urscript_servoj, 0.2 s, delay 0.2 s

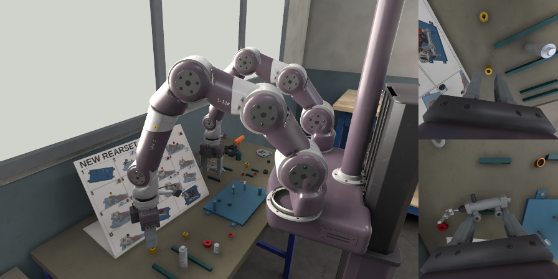R joints -5 39 20 99 0 22 -87, 448 -159 43, 0 0 -100, -100 -4 0, 60. L joints 17 36 21 101 1 23 28, 425 299 55, 0 -1 -100, -72 69 0, 30. Torso joints 727. Base. Camera 11 769 623, 40 -83 -39, -90 -44 0
servoj([-0.0786, 0.6784, 0.3520, 1.7288, -0.0061, 0.3835, -1.5263]) # right
rq_move(91) # right
servoj([0.2978, 0.6235, 0.3720, 1.7554, 0.0119, 0.3934, 0.4956]) # left
rq_move(174) # left
set_torso([0.727])
set_base([0.000, 0.000, 0.0000])

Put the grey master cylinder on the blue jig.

servoj([-0.1562, 0.4854, 0.3866, 1.9103, 0.0005, 0.3646, -0.6262]) # right
rq_move(118) # right
set_base([0.000, 0.000, -0.0002])
